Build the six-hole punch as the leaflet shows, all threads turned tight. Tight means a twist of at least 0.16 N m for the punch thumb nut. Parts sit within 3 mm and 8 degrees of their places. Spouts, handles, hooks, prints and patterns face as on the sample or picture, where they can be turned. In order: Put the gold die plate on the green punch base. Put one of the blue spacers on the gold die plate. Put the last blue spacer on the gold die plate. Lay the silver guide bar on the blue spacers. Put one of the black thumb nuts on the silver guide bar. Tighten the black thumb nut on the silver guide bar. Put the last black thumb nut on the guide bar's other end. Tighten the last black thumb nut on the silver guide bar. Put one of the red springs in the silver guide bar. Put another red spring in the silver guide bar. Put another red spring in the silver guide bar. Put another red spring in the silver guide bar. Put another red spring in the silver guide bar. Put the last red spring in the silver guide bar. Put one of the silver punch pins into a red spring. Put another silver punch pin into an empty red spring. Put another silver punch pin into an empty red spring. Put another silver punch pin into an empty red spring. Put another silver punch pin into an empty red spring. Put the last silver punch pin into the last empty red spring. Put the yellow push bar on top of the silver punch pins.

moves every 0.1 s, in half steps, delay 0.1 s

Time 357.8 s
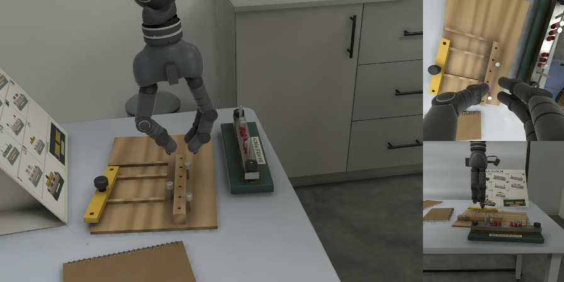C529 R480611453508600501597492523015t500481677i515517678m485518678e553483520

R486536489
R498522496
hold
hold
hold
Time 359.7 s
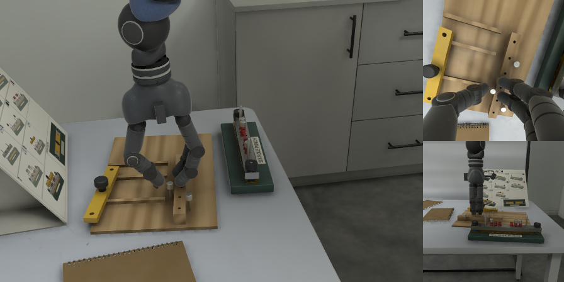C529 R476625450506600501597494523015t500481677i515517678m485518678e548493516

hold
hold
hold
Rt500504500i500495500m500496500
Rt500505500m500495500
Rt500505500i500494500m500495500
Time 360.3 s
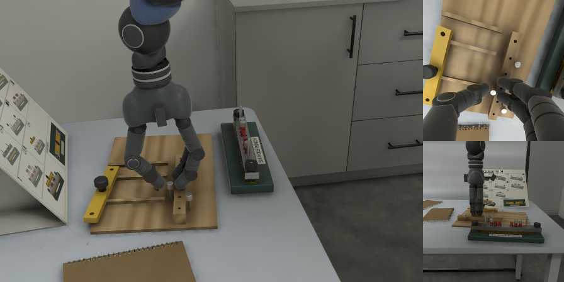C529 R476626450506600501597494523011t500482677i515516678m485517678e548494516

Rt500505500i500494500m500495500
Rt500505500i500494500m500495500
Rt500501499i500499499m500498499
Rt500501499i500500499
R502486499
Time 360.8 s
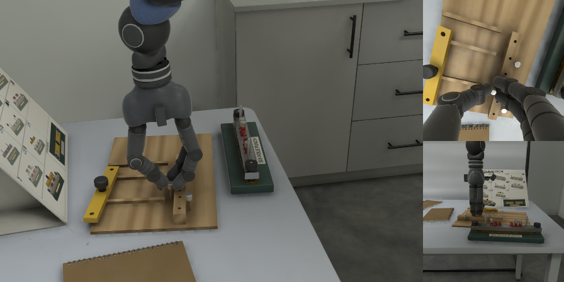C529 R476626450506600501597494523002t500486677i515509678m485513679e548494516

R502470499t500503499m500497499
R508444503500498500500
R518430512500496500500
R543430531500492500500e530442537
R568442553502488499500
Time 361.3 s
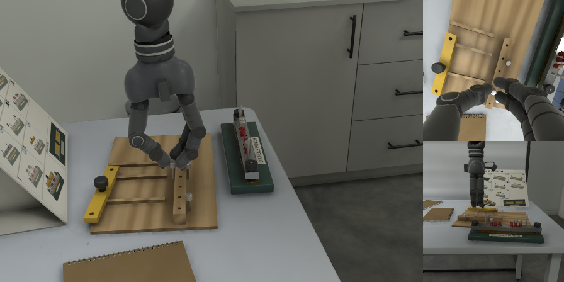C529 R479614452505600501597495525002t500487677i515510677m485513679e551487519

R581456564502484499500
R586470569499484498500
R588480568499484498500
R586486564501484497500
R572502553501488497500
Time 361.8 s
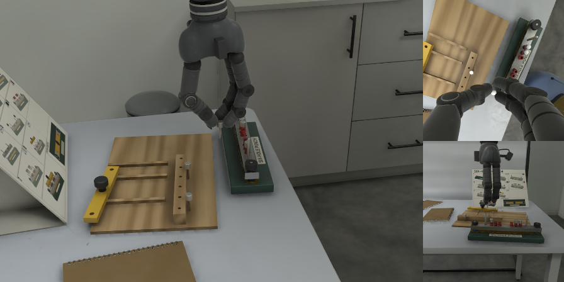C529 R500606470505600502592495538002t500487677i515510678m485513679e563473540

R553522540501490497500e517502543
R530532522e503510521
R512528508
R504516500
R504504498500500500500
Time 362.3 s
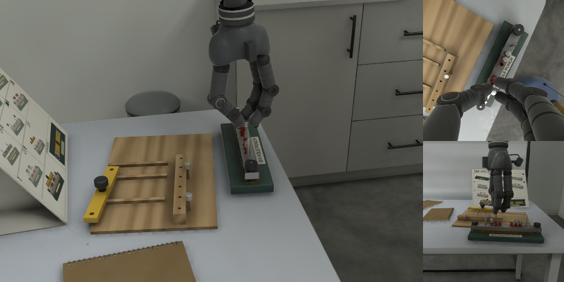C529 R510612477506600503590494544002t500487677i515510678m485513679e567473550

hold
hold
hold
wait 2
R499500498i500499500m500495498
R499504498i500498500
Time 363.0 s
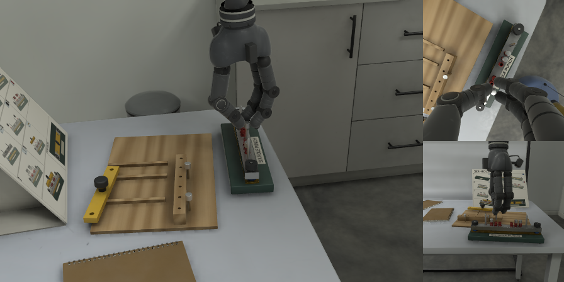C529 R510612477506600503590494544002t500487677i515510678m485513679e567473550

R499508498499500498500t500503499
R501510497
R501510497499500498500
R501508497499500498500
R499508498499500498500
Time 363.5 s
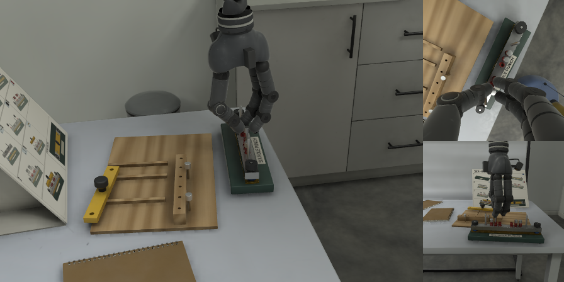C529 R510614477507600502590493544001t500487677i515508677m485513678e566475550

R501508497
R501510497
R502510499
R502510499
R502508499
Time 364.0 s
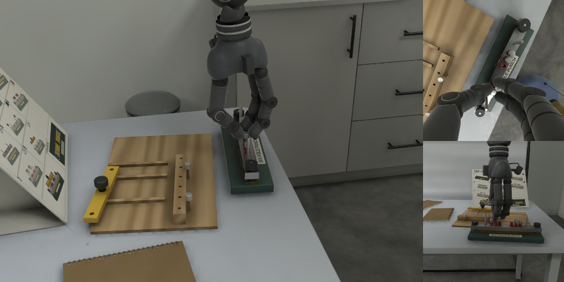C529 R510617477508600502590492544001t500487677i515508677m485513678e565477550

R501506497
hold
hold
hold
hold
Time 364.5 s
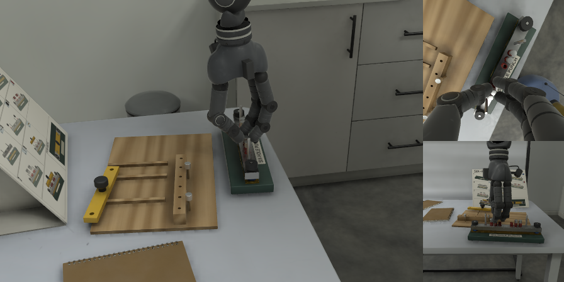C529 R510619477508600502590492544001t500487677i515508677m485513678e564479550

hold
Rt500501500m500498500
Rt500501500m500499500
R502496499t500498500i500502500m500502500
Rt500497500i500503500m500503500
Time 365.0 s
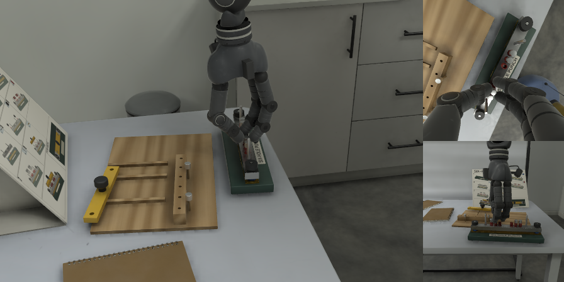C529 R510619477508600502590492544002t500487677i515508677m485514679e564479550

Rt500496499i500505500m500504499
R501498497t500495499i500508500m500504499
Rt500497500m500502500
Rm500501500
R502492499
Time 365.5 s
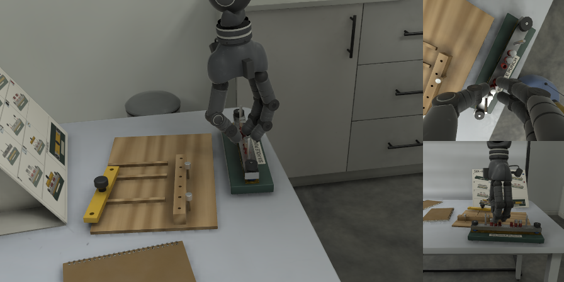C529 R510619477508600502590492544013t500481676i515515677m485518678e564479550

R502480499i500502501
R496462495
R485444491
R461448480e498476466
R431470469501498502500
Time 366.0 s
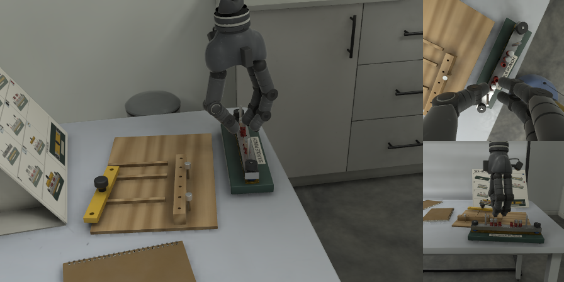C529 R509612476508600502590492544014t500481677i515518678m485518678e566475550

R410496461
R408516460502498504500
R421528465502498504500
R445540474502498504500
R467542486
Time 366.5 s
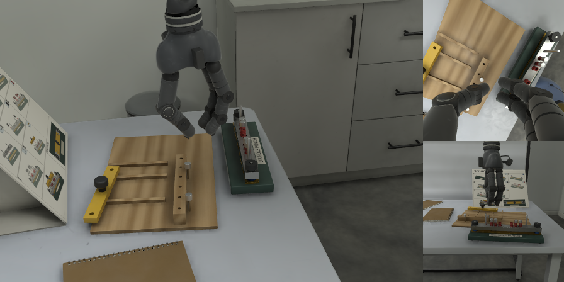C529 R487612468507600503589493545014t500481677i515518678m485518678e558478533

R486536493
R497522497
R501508497
hold
hold
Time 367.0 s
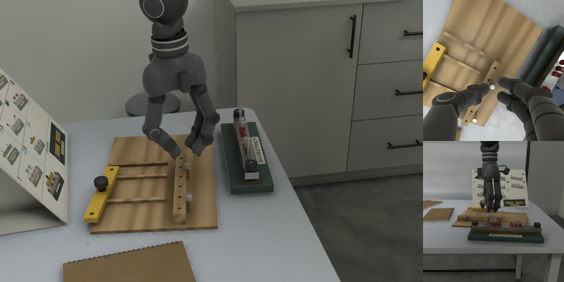C529 R482619466506600503589494546014t500481677i515518678m485518678e554484529

hold
R501508497
R503518497
R503524497
R501520497e492514493
R502516499
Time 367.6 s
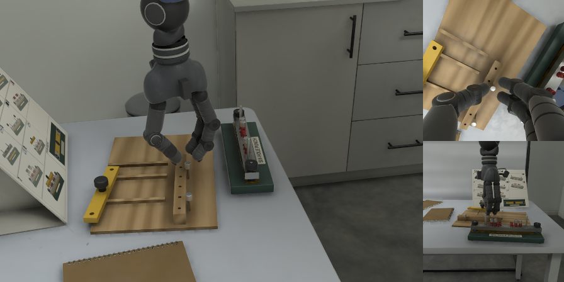C529 R482623466505600503589494546014t500481677i515518678m485518678e553486529

R502512499
R502508499
hold
hold
Rt500504500i500494500m500495500
hold
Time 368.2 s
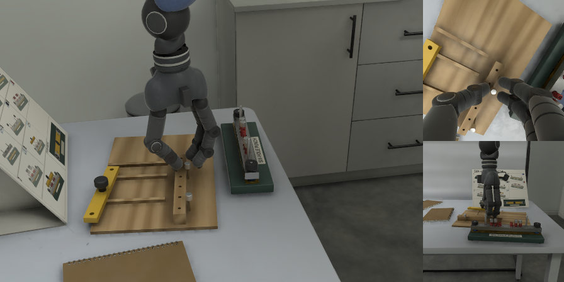C529 R482626466505600503589494546014t500482676i515518678m485518678e553487529

Rt500504500m500495500
Rt500504501i500494500m500495500
Rt500504501i500494500m500495500
Rt500504500m500495500
Rt500501499i500499499m500498499
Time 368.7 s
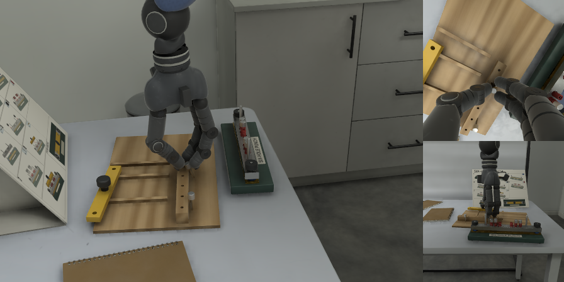C529 R482626466505600503589495546002t500487677i515510679m485512679e553487529

Rt500501499i500500499
R502496499
R502482499
R506458499t500502499
R512434503
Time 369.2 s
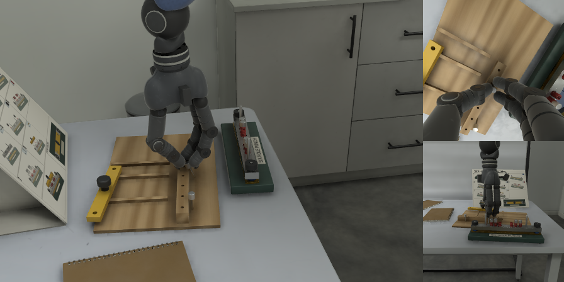C529 R482625466505600503589494546000t500487676i515508678m485511678e553487529

R531424515500498500500m500499500
R557430529
R580442541502496499500e548448562
R592458549e550454567
R586480545501498497500e540474565
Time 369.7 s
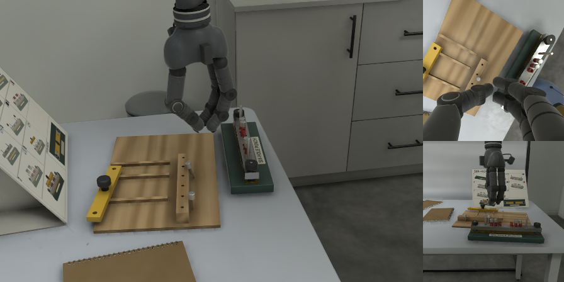C529 R494608472504600503588495547000t500489676i515508678m485510678e562474539

R571506536499498498500e525496555
R548526524
R525530511
R507522501
hold
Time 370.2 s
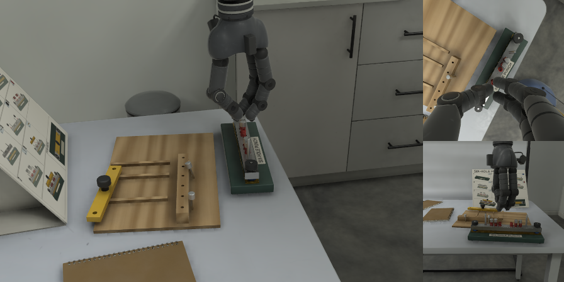C529 R509610480505600503587495549000t500489676i515508678m485510678e569471552

R504500498
hold
hold
hold
hold
hold
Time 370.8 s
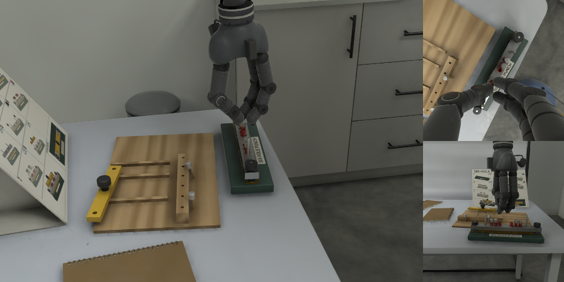C529 R510611481505600503587494548000t500489676i515508678m485510678e569472552

R497486493502510499500m500501500
R494474487502524499500t500497500i500504500m500504500
R490476478500532500500t500493501i500508500m500507500
R488486473500536500500t500492501i500509500m500507500
R487494471500538500500i500507501
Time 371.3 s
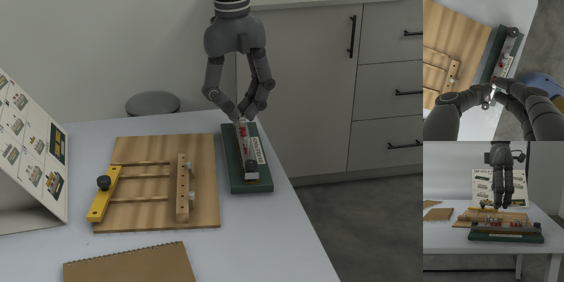C529 R508608478506600502594494532006t500485676i515512677m485514678e568472551

R485498467500538500500
R486502469500538500500e483522486
R486504469500540500500
R486504469500540500500
R486506469500538500500
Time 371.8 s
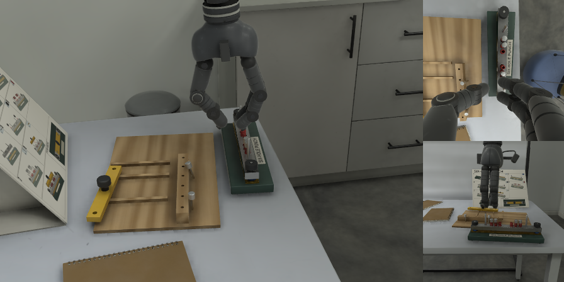C529 R504608470507600500600493496014t500481677i515517678m485517678e564477548

R484506470501538502500
R484504470501538502500
R486504469500538500500
R485506467500538500500
R486506469500538500500e484522483
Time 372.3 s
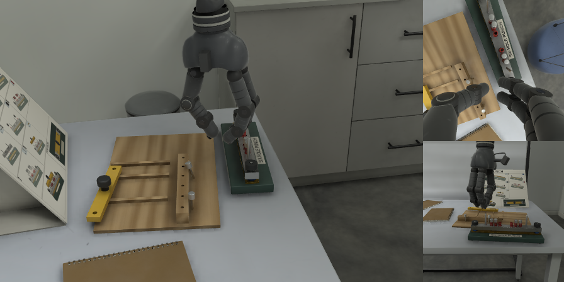C529 R499610462506600497592493462014t500480677i515517678m485517678e559484545

R486504469500540500500
R486504469501540502500
R486508469501538502500
R486506469500538500500
R486504469500538500500
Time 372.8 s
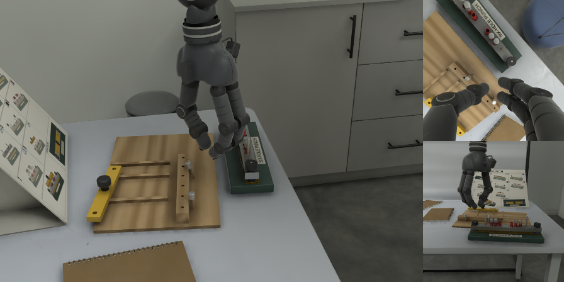C529 R495613454504600496573494432014t500480677i515517678m485517678e555490541

R486506469500538500500
R485506472500538500500
R487506471500538500500
R486508469501538502500
R486512469501538502500e486524478
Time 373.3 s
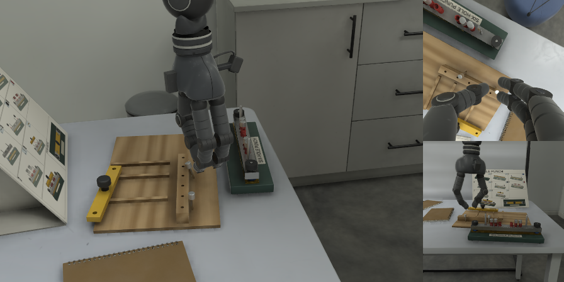C529 R491615446503600494544493411014t500480677i515517678m485517678e551497537

R490514472500538500500
R490518478500528500500
R495520485500518500500
R498512490
hold
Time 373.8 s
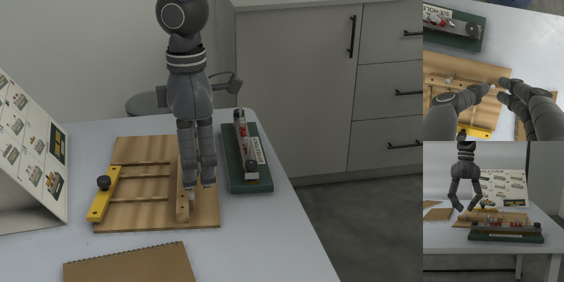C529 R488620441502600494520494402014t500480677i515517678m485517678e548503532

hold
R502498499501500502500
hold
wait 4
R502500499
R501504497
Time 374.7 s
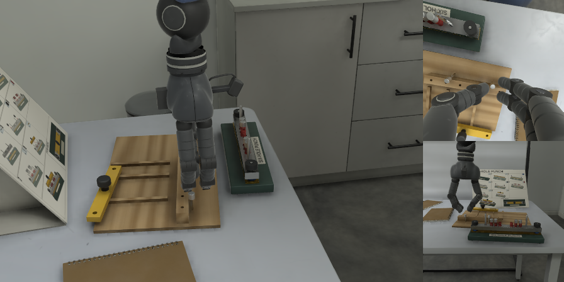C529 R488620441501600494520494402014t500480677i515517678m485517678e548503532

R501508497
R501508497
R502508499
R502508499
R502508499
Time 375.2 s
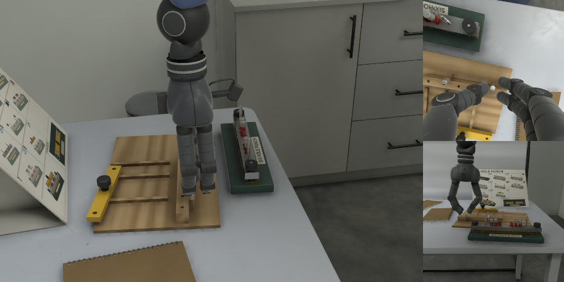C529 R488622441501600494520494402014t500480677i515517678m485517678e547505532

R501508497
R501508497
R501508497
R502508499
R502508499
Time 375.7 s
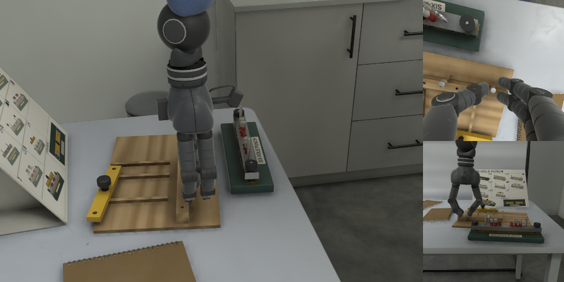C529 R488625441501600494520494402014t500480677i515517678m485517678e547507532

R502506499
R501502497
hold
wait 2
Rt500505500i500494500m500496500
hold
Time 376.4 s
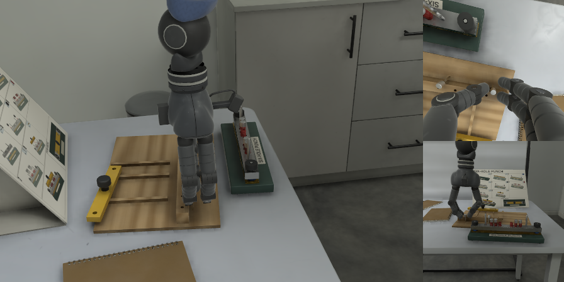C529 R488626441501600494520494402014t500480677i515517678m485517678e547508532

Rt500505500
Rt500505500i500494499m500496500
Rt500505500i500494500m500496500
Rt500501500i500499500m500499500
Rt500501499m500499499
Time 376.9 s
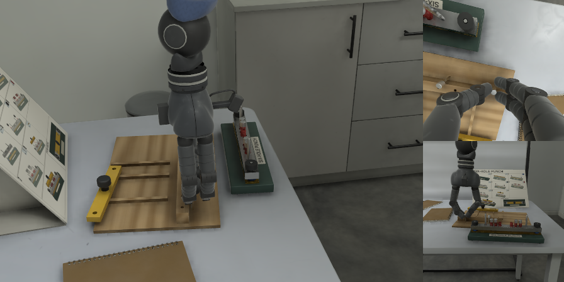C529 R488626441501600494520494402002t500487677i515509678m485514678e547508532

Ri500501499
R502492499t500503499i500498499m500496499
R502480499
R502462499
R503448503500498500500e511466504
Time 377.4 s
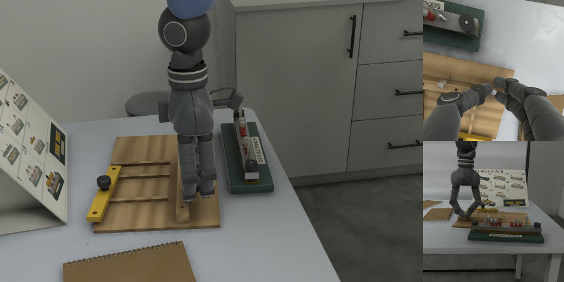C529 R488625441501600494520494402001t500487677i515508677m485514678e547507532

R508446507500488500500
R511452515500474500500
R513464518500466500500
R512472523500464500500
R516480526499462498500
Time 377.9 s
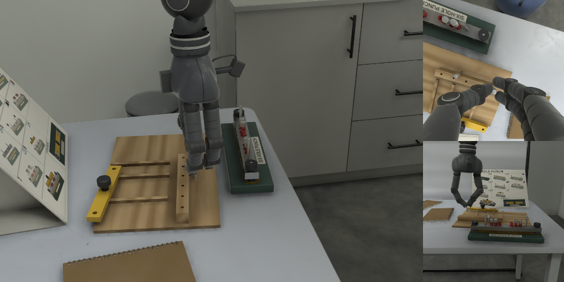C529 R490613444501600494535494407001t500487677i515507677m485513679e551497535

R517484528499462498500
R518488529500462500500
R518490529502462499500e513476514
R518490531502464499500e515474513
R519490529500464500500
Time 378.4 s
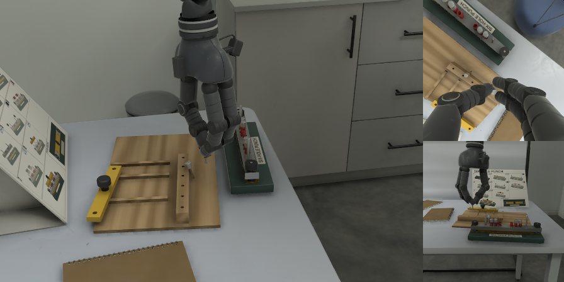C529 R494609452504600495565493425001t500487677i515507677m485513679e555491540

R520492530500462500500
R518490529500462500500
R518490529500462500500
R518492529502462499500
R518490531502462499500e516476510
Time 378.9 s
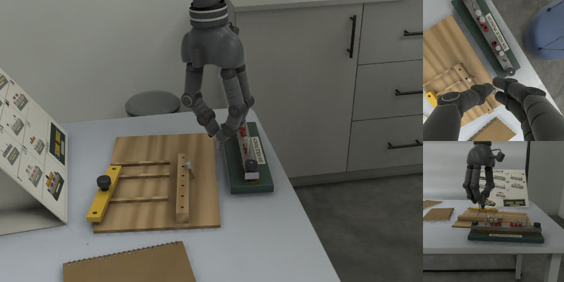C529 R499607460505600496587494451001t500487677i515507677m485513679e559485546

R519490529500464500500e517476514
R518490531500464500500
R518492531500462500500
R519492529500462500500
R518492531500464500500
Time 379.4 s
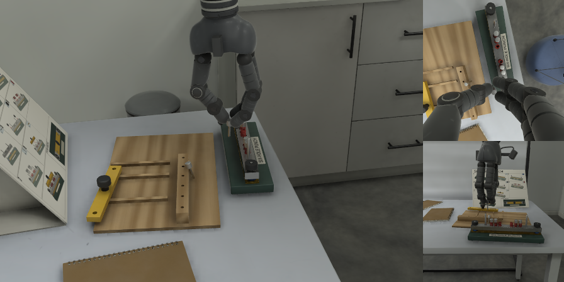C529 R504606469506600499599494484001t500487677i515507677m485513679e564478550

R518496531502464499500
R518500529502462499500e513484509
R519510527500462500500e511488510
R518520525500466500500
R513528520500476500500
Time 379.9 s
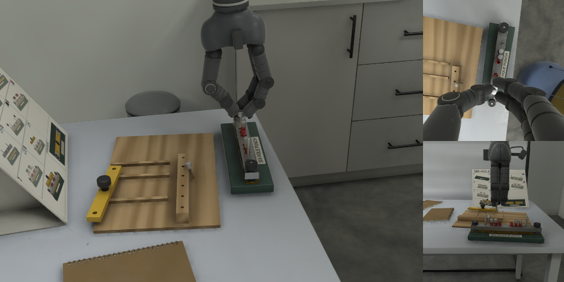C529 R508606478506600501598494519001t500487677i515507677m485513679e568473553

R507528510500488500500
R503518501
R501506497
hold
hold
